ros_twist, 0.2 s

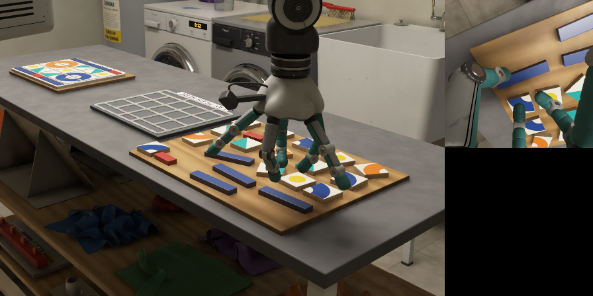R 336 -408 74, 0 0 -100, 100 -3 0, 45, tips 0 -31 147, 113 -36 129, 18 25 146, -17 25 146, -113 -36 129. Base. Camera -452 -782 436, 79 49 -36, 53 -85 1

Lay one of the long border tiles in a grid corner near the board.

twist: {linear: {x: 0.035, y: 0.002, z: -0.052}, angular: {x: 0.01, y: 0.02, z: -0.48}}
gripper: {position: 0.046}
thumb: {thumb_x: 0.000, thumb_y: 0.000, thumb_z: 0.000}
index: {index_x: 0.000, index_y: 0.000, index_z: 0.000}
middle: {middle_x: 0.000, middle_y: 0.000, middle_z: 0.000}
ring: {ring_x: 0.000, ring_y: 0.000, ring_z: 0.000}
little: {little_x: 0.000, little_y: 0.000, little_z: 0.000}
cmd_vel: {linear: {x: 0.000, y: 0.000}, angular: {z: 0.00}}
